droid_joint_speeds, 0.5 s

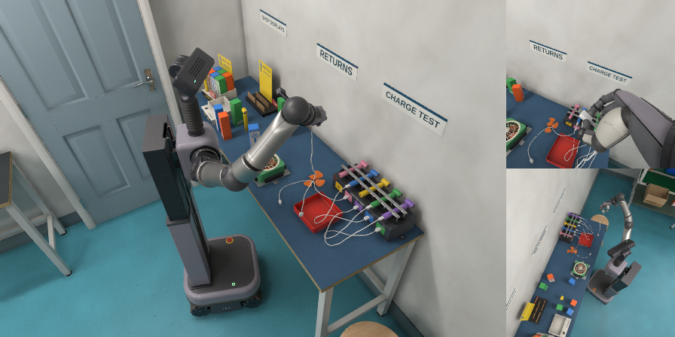R joints 143 54 87 56 128 101 -162, 437 -263 598, -14 53 -84, 97 26 0, 3, tips 15 28 90, 15 49 92, 5 38 53, -8 37 47. Torso joints 772. Base. Camera 205 -1141 1260, 3 73 -69, 99 -13 -9

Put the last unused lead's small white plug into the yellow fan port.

[0.00, 0.00, 0.00, 0.00, 0.00, 0.00, 0.00, 0.99, 0.000, 0.000, 0.000, 0.000, 0.000, 0.000, 0.000, 0.000, 0.000, 0.000, 0.000, 0.000, 0.000, 0.070, -0.176, -0.007]
